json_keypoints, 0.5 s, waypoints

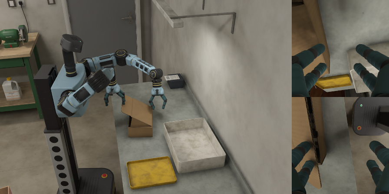R 305 -3 197, 7 0 -100, -100 1 -7, 93, tips 18 -55 130, 19 54 131, -19 55 131, -19 -55 131. L 582 30 130, 5 -38 -92, 100 -5 7, 48, tips 19 32 131, 19 -32 131, -19 -32 131, -19 32 131. Base. Camera 522 -1576 1222, -1 85 -53, 100 0 -2
{"right": {"points": [295.9, -2.8, 316.6, 360.8, -3.6, 201.1, 248.6, -2.4, 192.8], "thumb": [18.5, -54.5, 130.5], "index": [18.6, 54.2, 130.9], "middle": [-18.6, 54.8, 130.9], "ring": [-18.6, -55.2, 130.9]}, "left": {"points": [576.8, 75.6, 241.2, 616.3, 28.3, 132.7, 548.4, 31.9, 127.9], "thumb": [18.5, 32.1, 130.9], "index": [18.6, -32.2, 131.4], "middle": [-18.6, -32.2, 131.0], "ring": [-18.6, 32.0, 131.0]}, "base": [0.0, 0.0, 0.000]}

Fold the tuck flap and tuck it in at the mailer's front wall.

{"right": {"points": [271.6, -3.6, 259.9, 336.4, -4.3, 144.2, 224.0, -3.1, 136.1], "thumb": [18.5, -54.6, 131.5], "index": [18.6, 54.5, 130.8], "middle": [-18.6, 54.5, 131.0], "ring": [-18.6, -54.3, 130.9]}, "left": {"points": [553.2, 49.4, 219.6, 596.8, 4.4, 111.7, 528.8, 5.3, 105.5], "thumb": [18.5, 32.5, 130.4], "index": [18.6, -32.3, 131.3], "middle": [-18.6, -32.0, 130.9], "ring": [-18.6, 31.9, 131.1]}, "base": [0.0, 0.2, 0.000]}
